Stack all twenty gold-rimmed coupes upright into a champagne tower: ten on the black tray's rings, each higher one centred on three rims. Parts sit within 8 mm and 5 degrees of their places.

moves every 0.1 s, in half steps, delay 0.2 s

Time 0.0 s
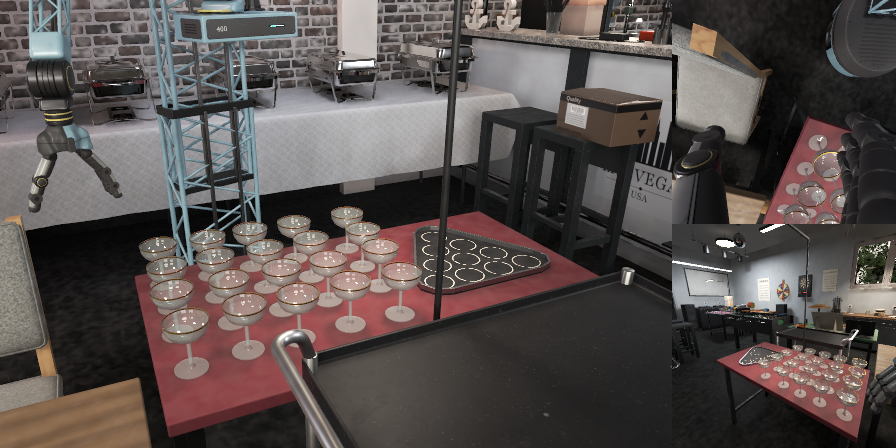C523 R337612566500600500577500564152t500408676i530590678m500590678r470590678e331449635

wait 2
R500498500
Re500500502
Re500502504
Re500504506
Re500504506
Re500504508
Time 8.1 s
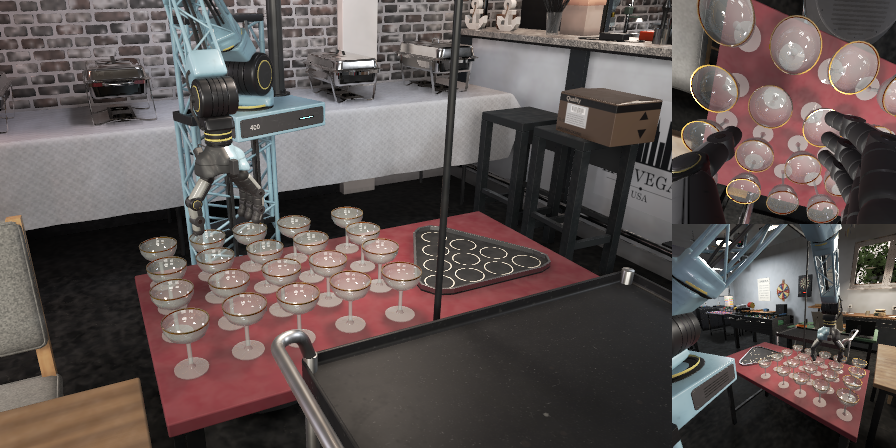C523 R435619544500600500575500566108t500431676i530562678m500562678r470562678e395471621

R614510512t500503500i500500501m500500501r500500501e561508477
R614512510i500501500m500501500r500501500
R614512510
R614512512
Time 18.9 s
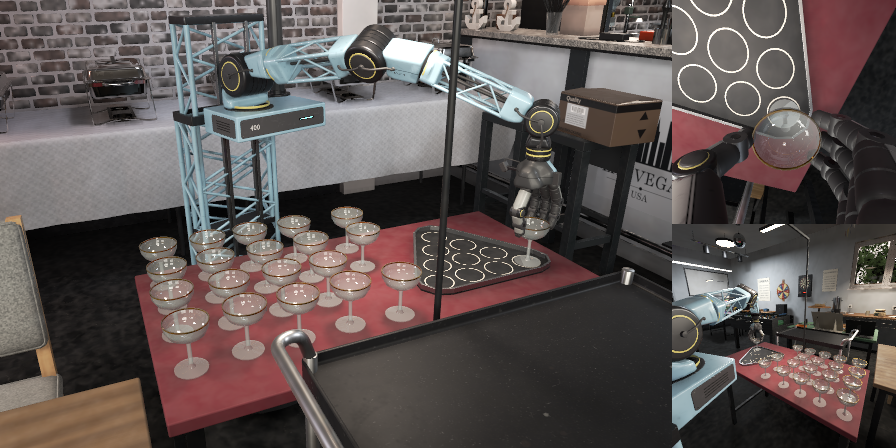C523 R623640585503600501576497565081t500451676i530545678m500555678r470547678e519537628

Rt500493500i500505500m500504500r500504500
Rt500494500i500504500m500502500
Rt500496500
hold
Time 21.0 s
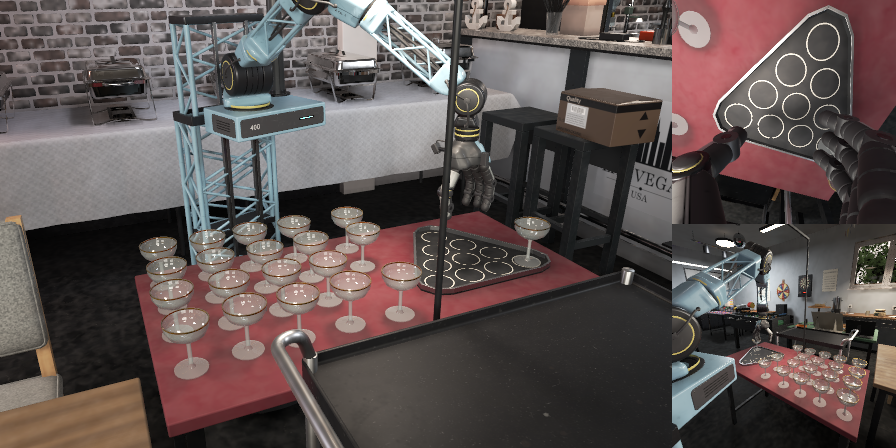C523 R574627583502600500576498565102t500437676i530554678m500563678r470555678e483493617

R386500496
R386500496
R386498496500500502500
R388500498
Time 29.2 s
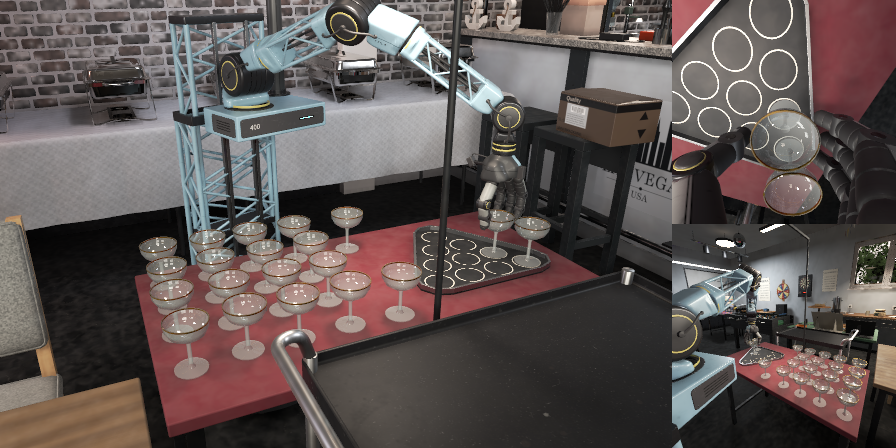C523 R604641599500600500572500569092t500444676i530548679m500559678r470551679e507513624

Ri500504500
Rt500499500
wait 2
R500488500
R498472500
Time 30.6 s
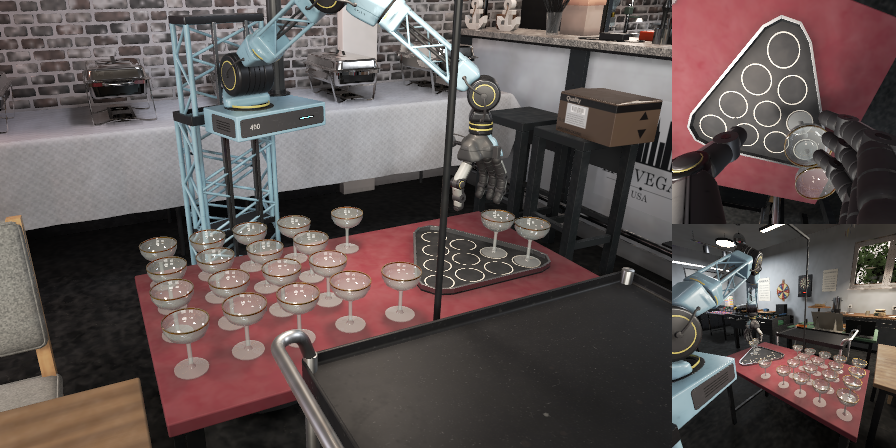C523 R586628601501600500581500558102t500437676i530554679m500563678r470555679e495494626

R383498512502522502500e437442509
R383498514500522502500e441444513
R383500512500522502500e443448515
R383500512502522502500e445450517
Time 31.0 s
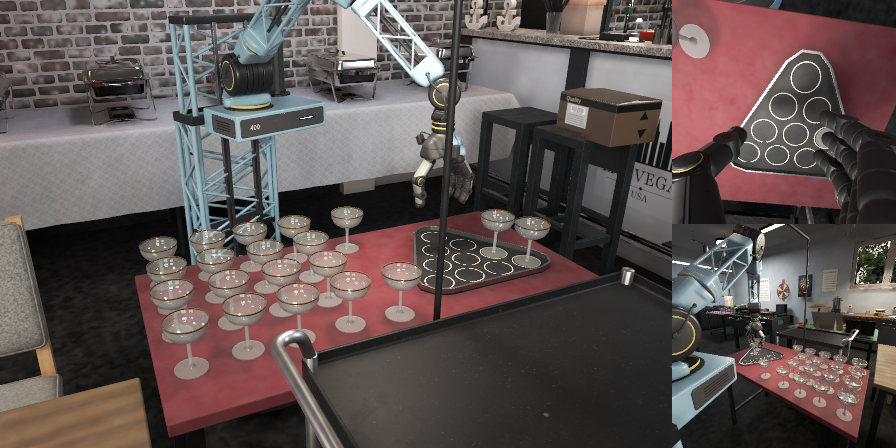C523 R562627603501600500589500545102t500437676i530554679m500563678r470555679e482480627

R385500512502522500500
R383500512502520502500
R383500514502520502500
R385500514502522502500
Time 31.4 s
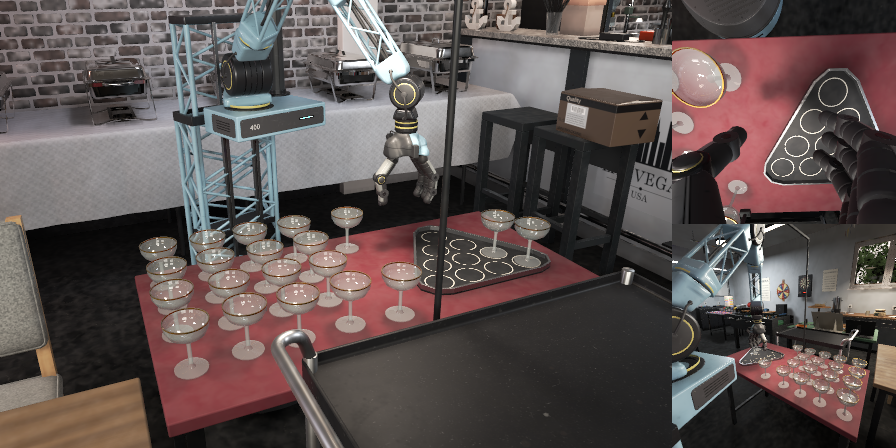C523 R538627606501600499595499531102t500437676i530554679m500563678r470555679e470470631

R389500512500522502500
R399500511500522502500
R417504510500522500500
R434508506502522500500
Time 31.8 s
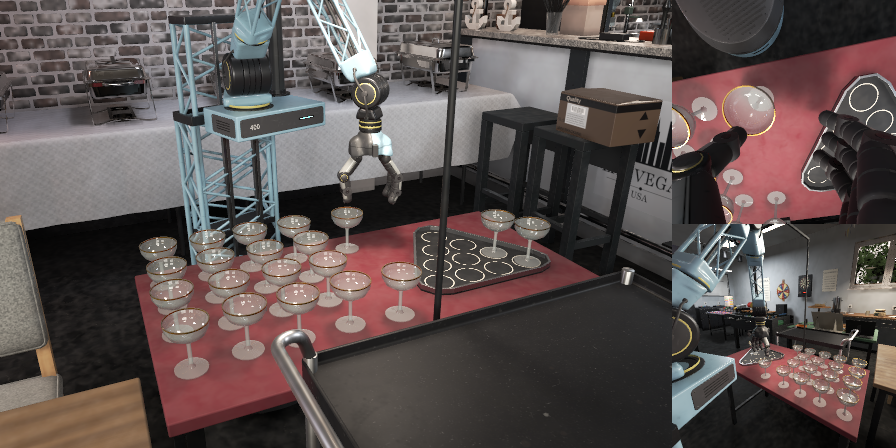C523 R515627608500600499599500516102t500437676i530554679m500563678r470555679e460462636

R454512503502522502500
R470512502500520502500
R486512501500518502500
R492510502500514500500
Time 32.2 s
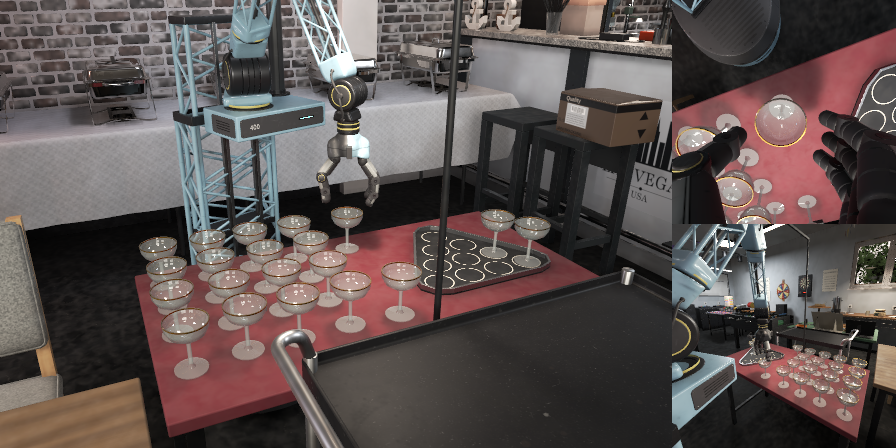C523 R503629609500600500600500500102t500437676i530554679m500563678r470555679e455458638

R498506500500508500500
hold
hold
hold
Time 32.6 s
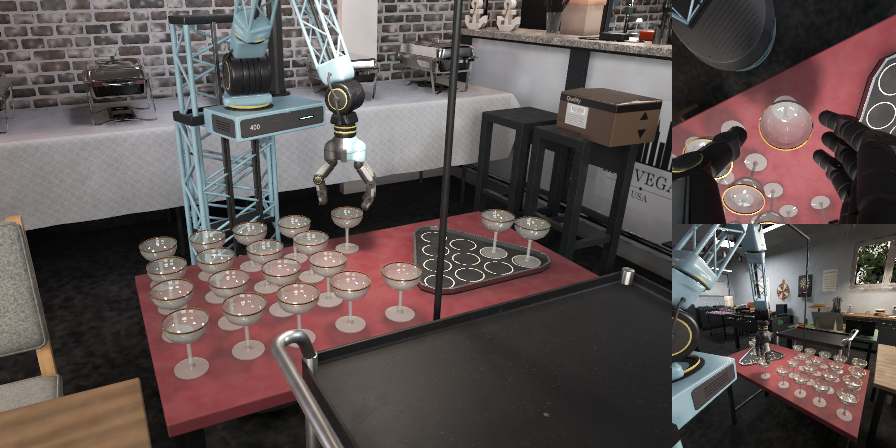C523 R502631610500600500600500492102t500437676i530554679m500563678r470555679e456459638

R502514500
R504528500
R504540500
R504542500
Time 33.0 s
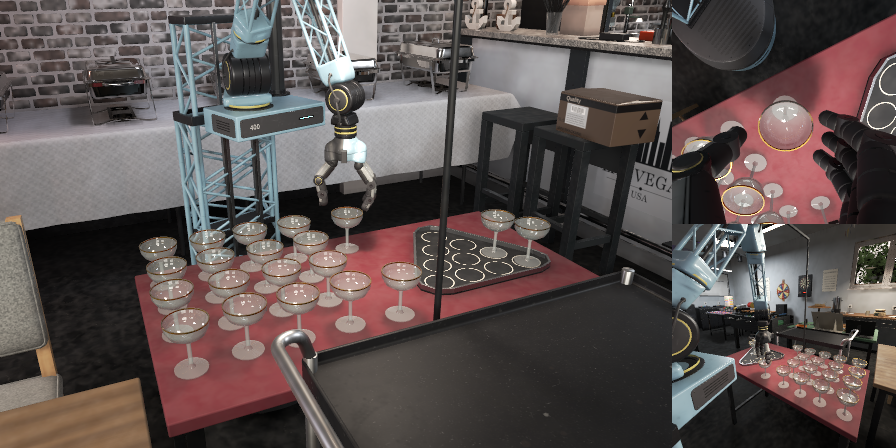C523 R502632610500600500600500492102t500437676i530554679m500563678r470555679e457459638

R500536500
R500526500
hold
hold
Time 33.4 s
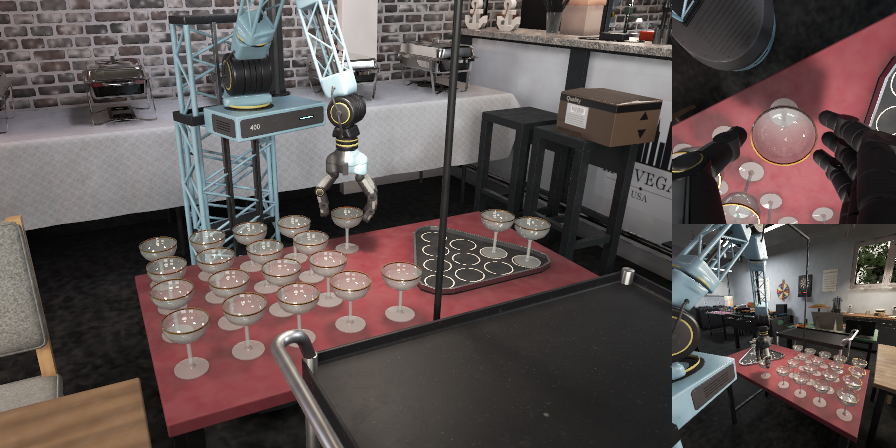C523 R502640609500600500600500492102t500437676i530554679m500563678r470555679e463464634

hold
Rt500509500i500494500m500494500r500494500
hold
Rt500509500i500494500m500494500r500494500
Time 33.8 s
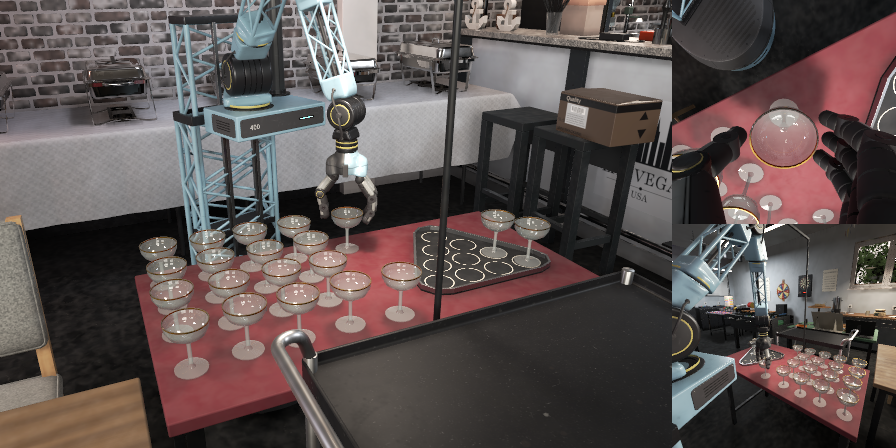C523 R502641610500600500600500492101t500437676i530554679m500562678r470554679e464465633

Rt500509500i500494500m500494500r500494500
Rt500508500i500494500m500494500r500494500
Rt500509500i500494500m500494500r500494500
Rt500509500i500494500m500494500r500494500
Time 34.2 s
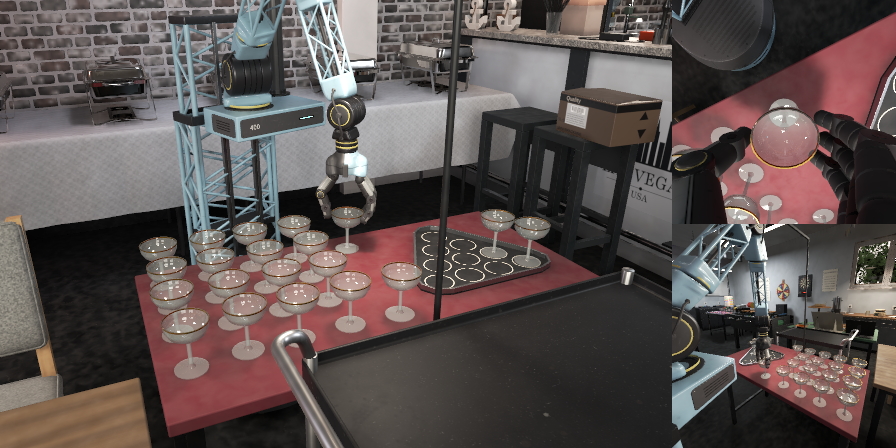C523 R502641610500600500600500492084t500448676i530547679m500555678r470547679e464465633

Ri500494500
Rt500509499i500494499
Rr500495499
hold
Ri500496499
hold
R500494500
R500482500
R506466498500502500500
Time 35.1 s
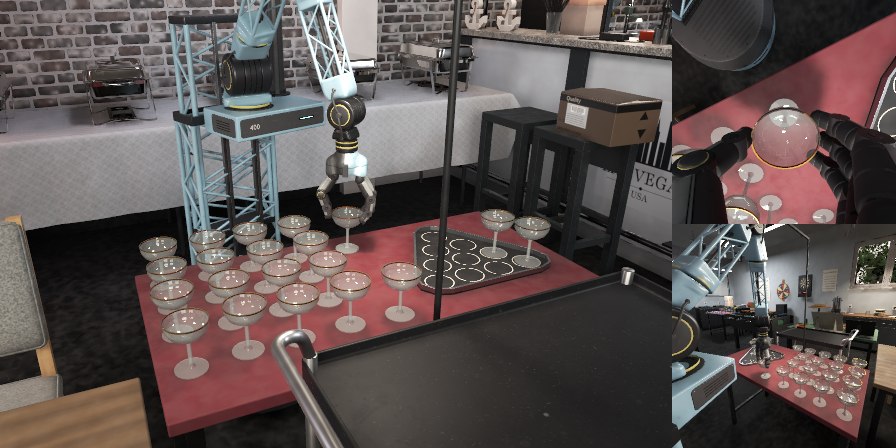C523 R502641610500600500600500492081t500449676i530542679m500554678r470545679e464465633

R520454493500504500500
R545456484500510500500
R572468474500520500500
R594484467502526500500
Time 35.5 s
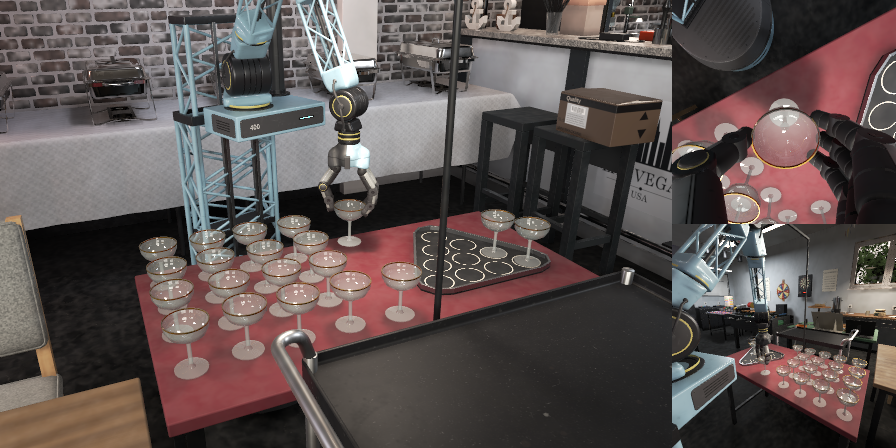C523 R505634609500600500600500490081t500449676i530542679m500554678r470545679e461462636

R606492462502528500500
R610496460500528500500
R612496460498526498500
R612498462498526498500e557542487
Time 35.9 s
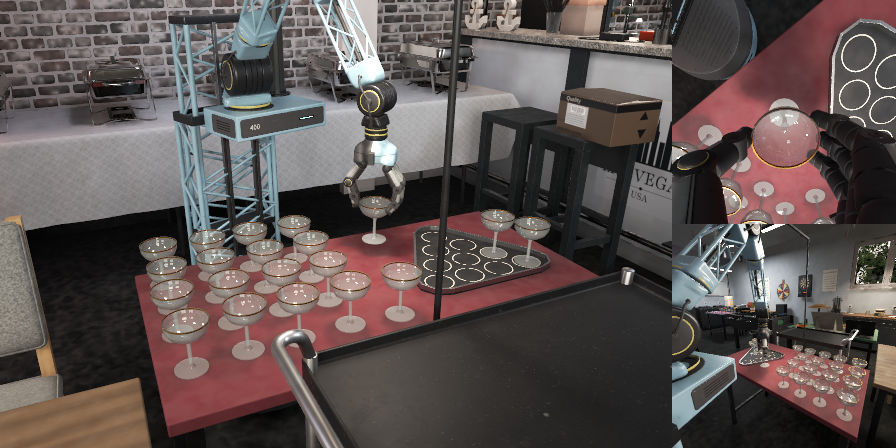C523 R524631602499600501596501472081t500449676i530542679m500554678r470545679e467465636

R612498460498528498500
R610498460498528500500
R612498462500526500500
R610498462500526498500
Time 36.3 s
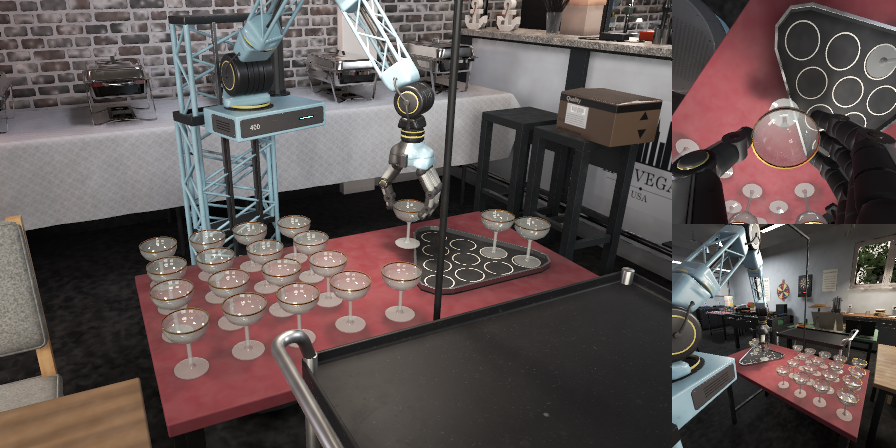C523 R547631594500600500589501454081t500449676i530543679m500554678r470545679e480473633

R610498460498526498500
R610498460498528498500
R612498462498528498500
R608498460498528498500
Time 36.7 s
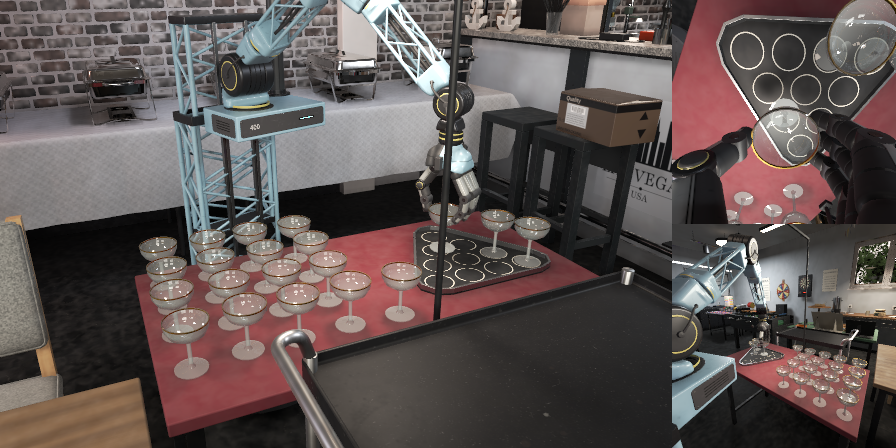C523 R569630586499600501579501438081t500449676i530543679m500554678r470545679e493485632

R602498462498526498500
R590504469498522498500
R573510476498514498500
R549514481
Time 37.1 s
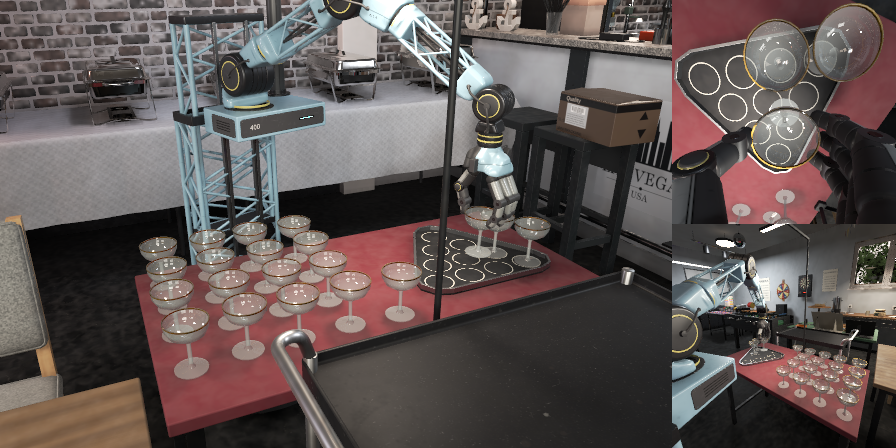C523 R591630578499600501565501424081t500449676i530543679m500554678r470545679e506500632

R529516488
R514516493
R504512498
R500508500
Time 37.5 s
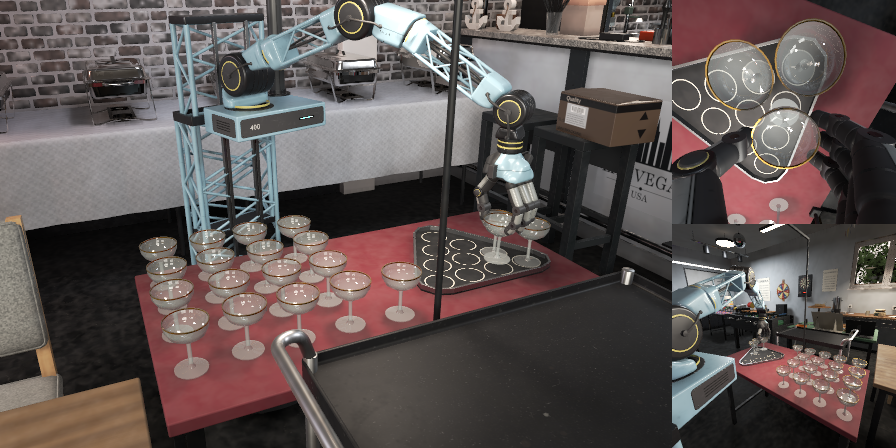C523 R600633575500600501562501421081t500449676i530543679m500554678r470545679e513512631

hold
hold
hold
R502508502
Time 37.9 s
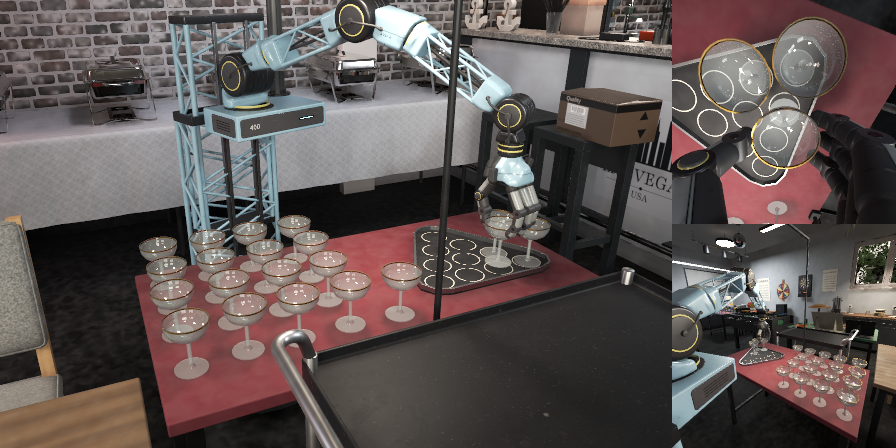C523 R601635575500600500562500422081t500449676i530543679m500554678r470545679e513514631

R506518504
R508526504
R506522502
R502516502
R502510502
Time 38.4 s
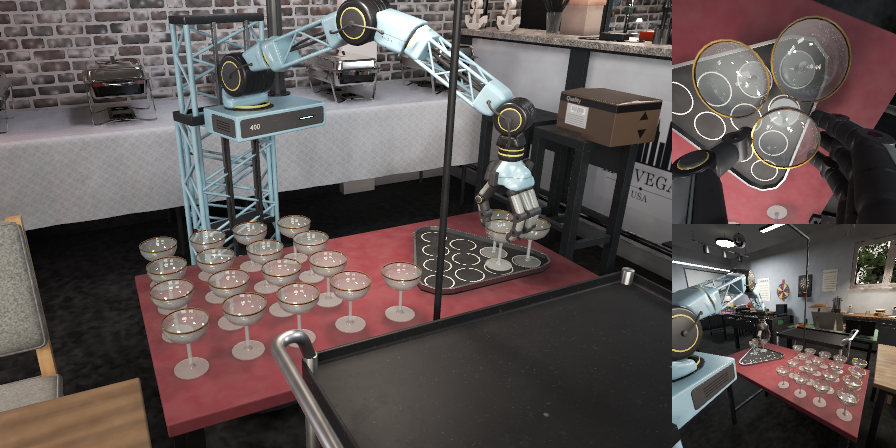C523 R602638575500600500562500422081t500449676i530543679m500554678r470545679e515516631

hold
hold
hold
Rt500492500i500506501m500506500r500506501
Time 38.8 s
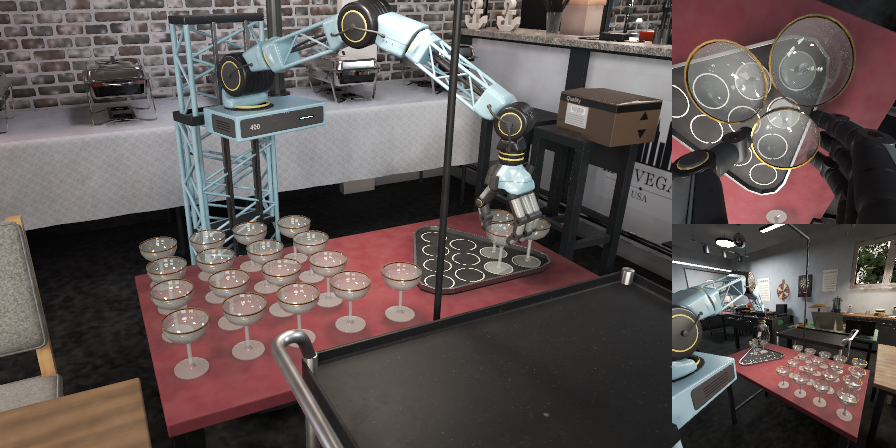C523 R602640576500600500562500422081t500449676i530542678m500553678r470545678e515518631

hold
Rt500492500
R498502500t500492500i500505500m500506500r500504500
Rt500493499r500503499
Rt500496500i500503499r500503499
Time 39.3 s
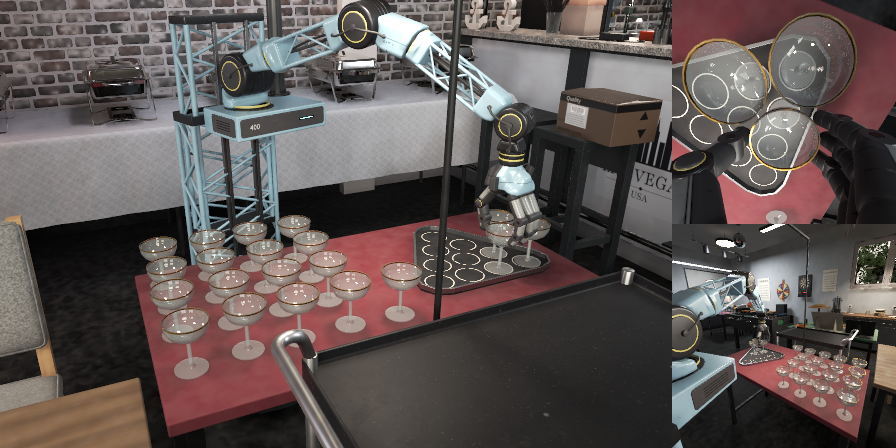C523 R602641576500600500562500422092t500443676i530547679m500558678r470550679e515518631

Ri500503499r500503499
Ri500503499
Ri500504500
Ri500503500
hold
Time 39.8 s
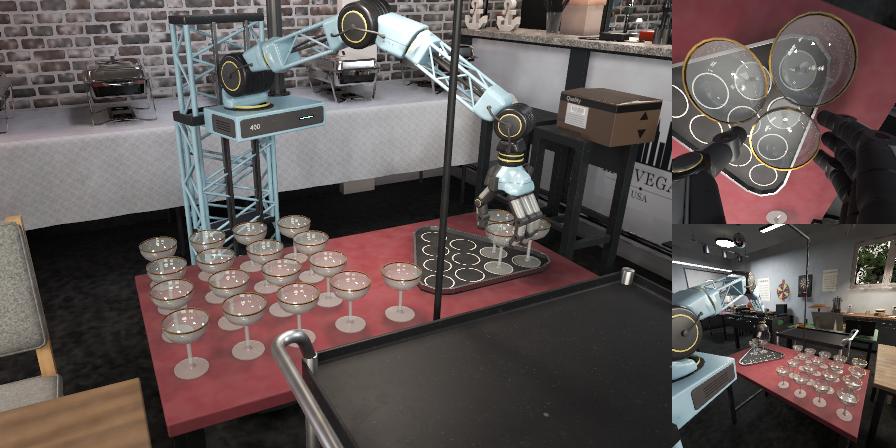C523 R602641576500600500562500422102t500437676i530552678m500562678r470554678e515518631

hold
R500488500
R498474498500502500500
R490458493500504500500
R477452483500506502500
R456460466500510500500
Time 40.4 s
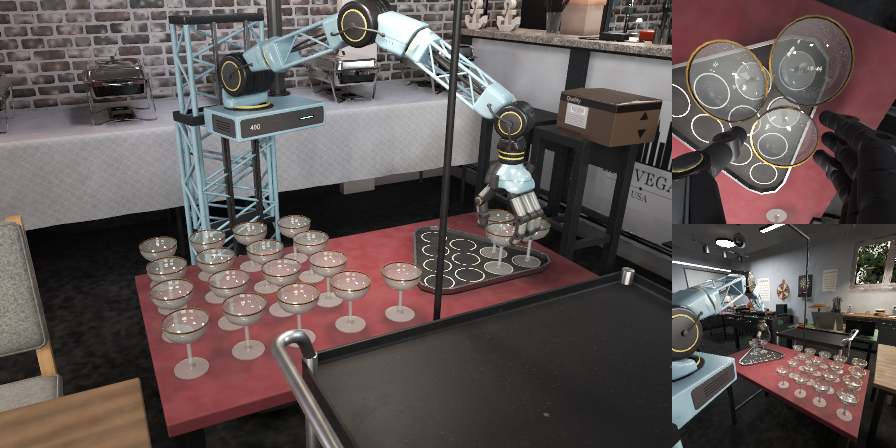C523 R602639576500600500562500421102t500437676i530555678m500562678r470554678e515516631

R433474450500516500500
R415486435500520500500
R410490433500520500500
R408492431500520500500e448476463
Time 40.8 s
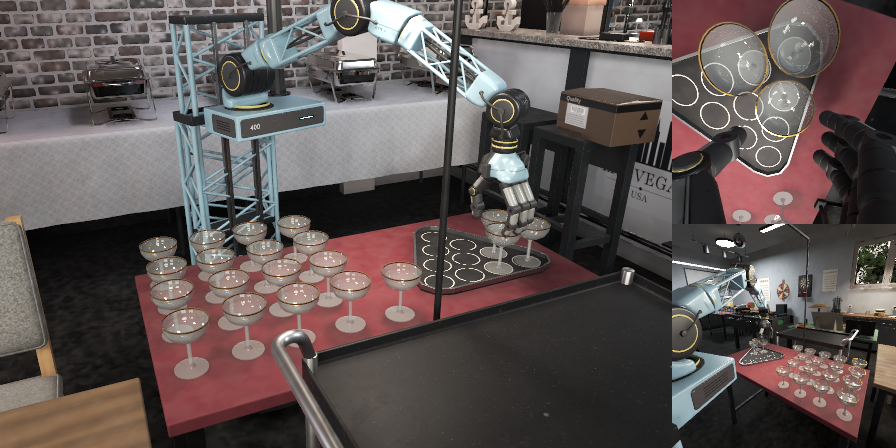C523 R594631569500600500556500417102t500437676i530555678m500562678r470555678e509509629

R409494433502520500500
R408494431502520500500
R408496431500520502500
R408496431500520502500
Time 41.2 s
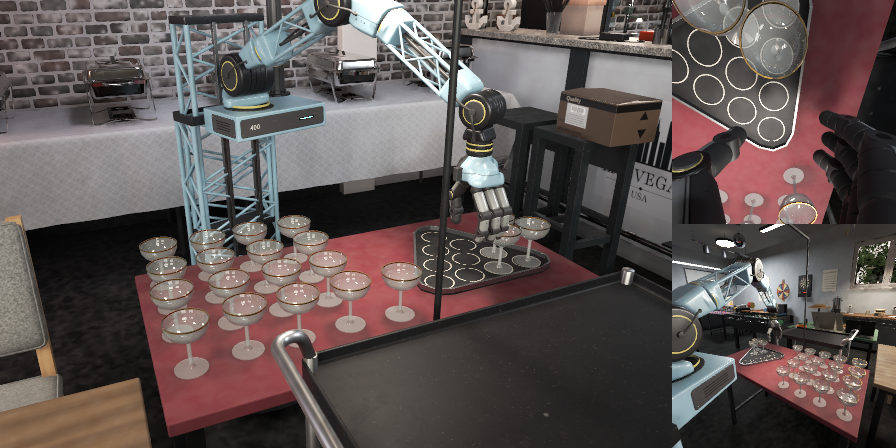C523 R576629556500600500544500410102t500437676i530555678m500562678r470555678e499504623

R408494433500520500500
R406494431500520500500
R408494431500520500500
R415496435500520500500
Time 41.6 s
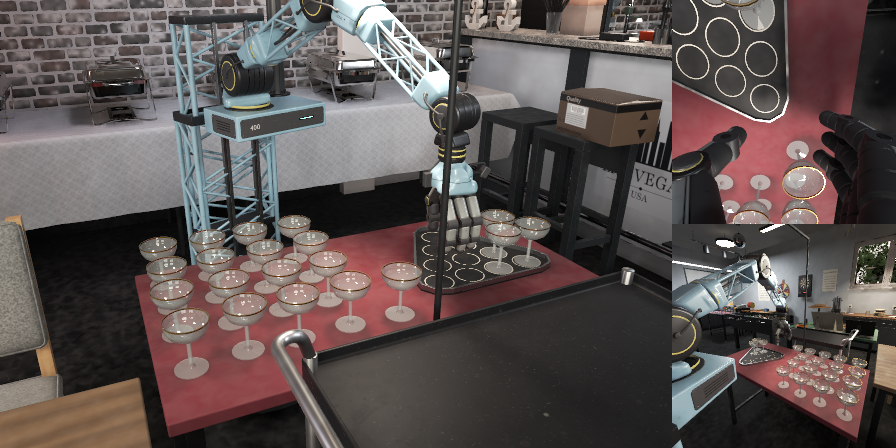C523 R557629542500600500530500405102t500437676i530555678m500562678r470555678e490501617

R423498442500520500500
R434500452500520502500
R448506463500518502500
R465510474500518500500
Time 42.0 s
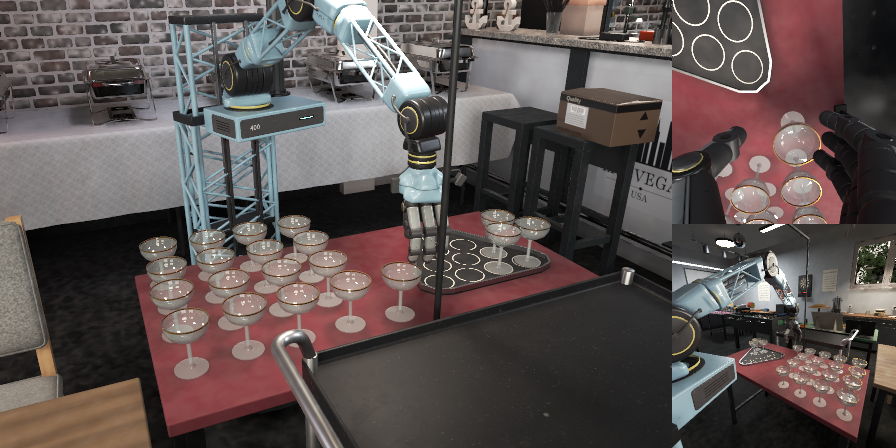C523 R539628529500600500516500401102t500437676i530555678m500562678r470555678e482501611

R477510483498520500500
R488510491498518500500
R494510498500512500500
R498508500500506500500
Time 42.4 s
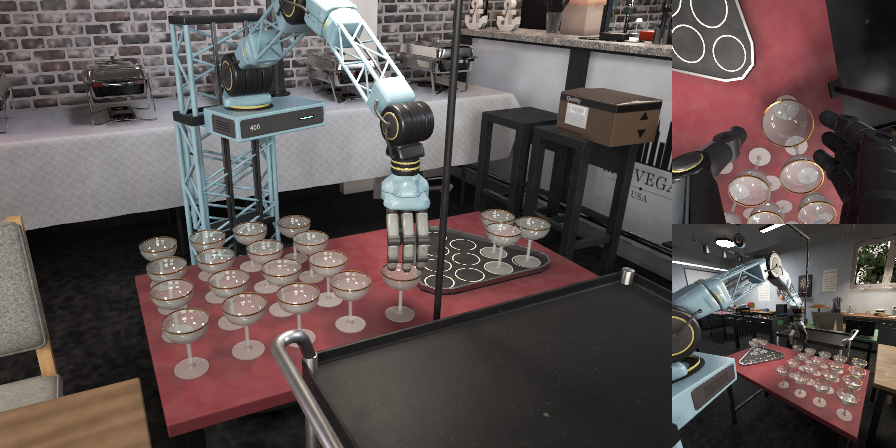C523 R531629522500600500503500400102t500437676i530555678m500562678r470555678e479503609

hold
hold
hold
hold
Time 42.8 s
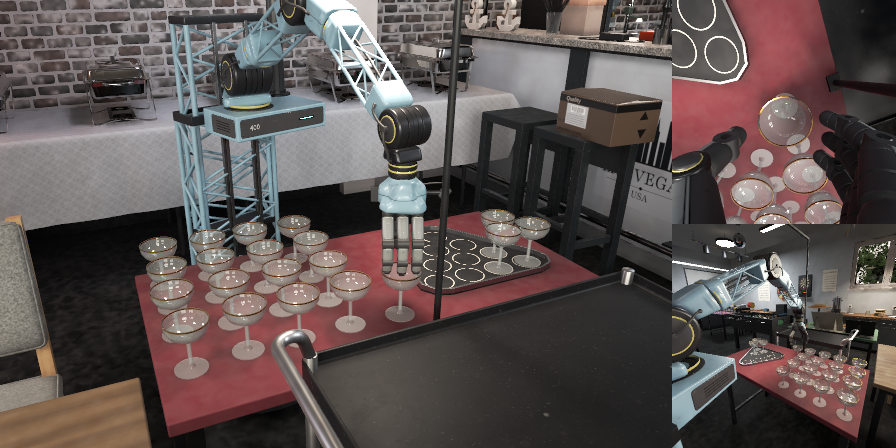C523 R530631522500600500497500400102t500437676i530555678m500562678r470555678e480503608

R504512496
R508526494
R508542496
R504544496
R502536500
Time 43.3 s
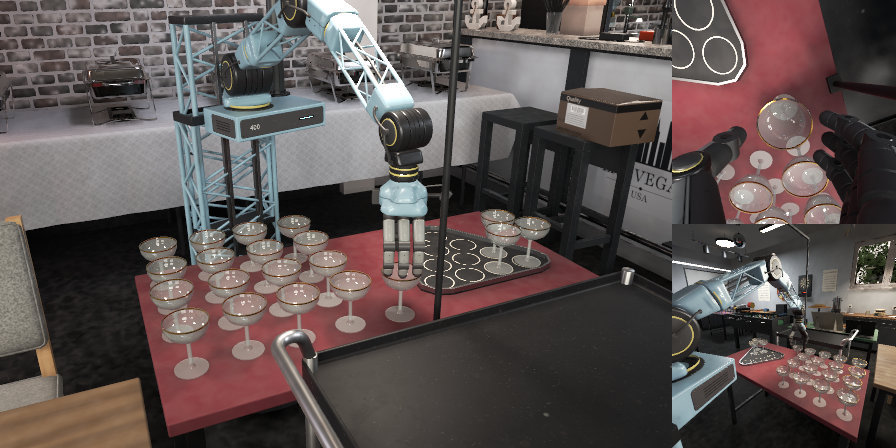C523 R531633522500600500497500400102t500437676i530555678m500562678r470555678e480506608

R500526500
R500512500
hold
R500500500
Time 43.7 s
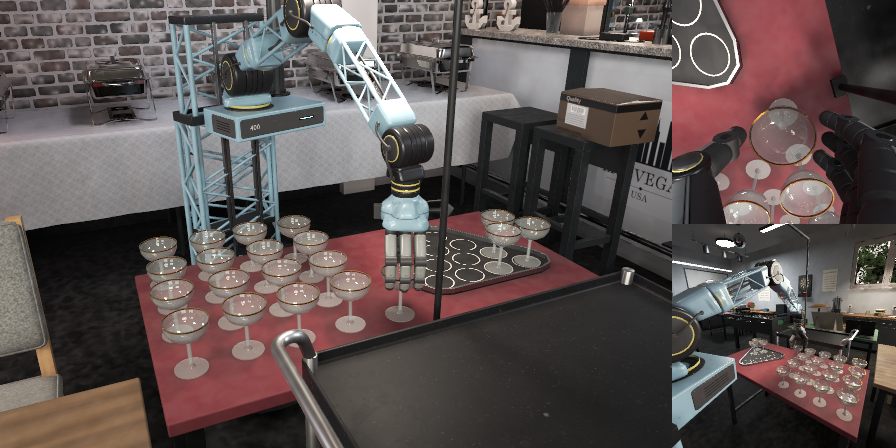C523 R532641521500600500497500400102t500437676i530555678m500562678r470555678e482510606

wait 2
Rt500509500i500494500m500494500r500494500
hold
Rt500509500i500494500m500494500r500494500
Rt500509500i500494500m500494500r500495500
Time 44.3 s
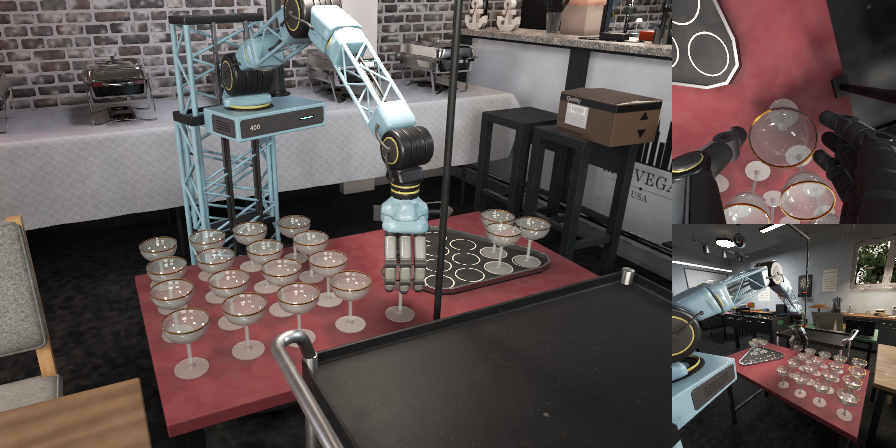C523 R532641521500600500497500400100t500438676i530554678m500562678r470554678e482511606

Rt500509500i500495500m500494500r500495500
Rt500509500i500495500m500494500r500495500
Rt500509499i500495500m500494500r500496500
Rt500509499i500495500r500496500
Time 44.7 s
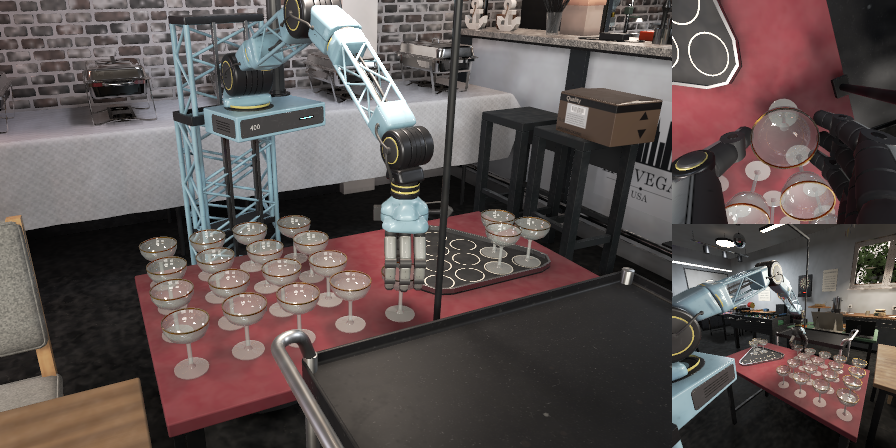C523 R532641521500600500497500400082t500448676i530546678m500554678r470547678e482511606

Rt500509499i500495500r500496500
Rt500509499
hold
Ri500495499
hold
R500494500
R500484500
R504468504500502500500
R509454515
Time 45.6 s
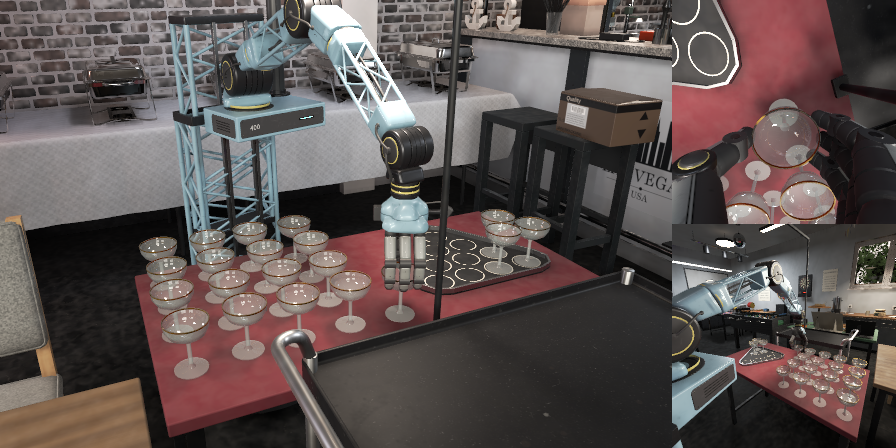C523 R532641521500600500497500400079t500451676i530544678m500554678r470545678e482510606

R524452531500504500500
R539464554500508500500
R554480573502512500500
R563490586500514502500
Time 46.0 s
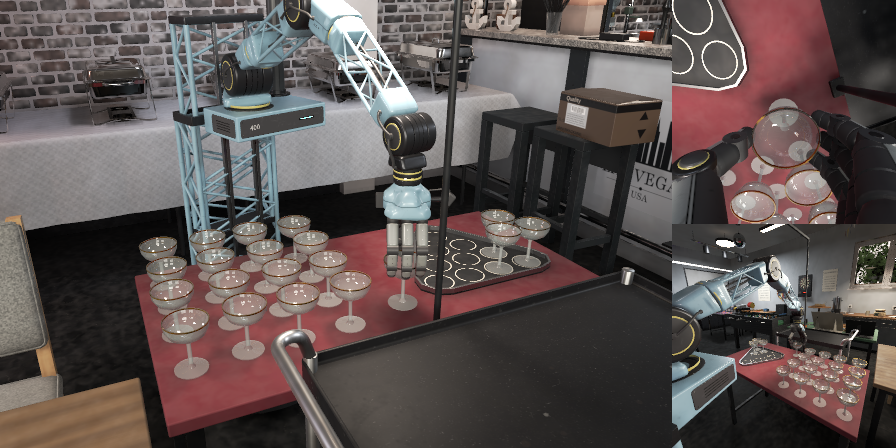C523 R534634524500600500495500400079t500451676i530544678m500554678r470545678e482505609

R565494588500514502500
R567496592500514500500e536474544
R565496590502514500500e534478544
R565496590502514500500
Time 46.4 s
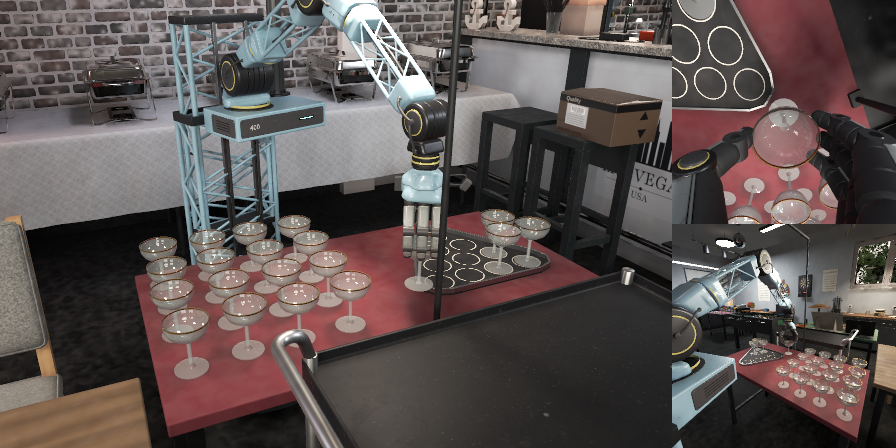C523 R546631540500600500486500401079t500451676i530544678m500554678r470545678e490498619

R569498592500512500500
R569496592500512500500
R565496592500512500500
R565496590502514500500
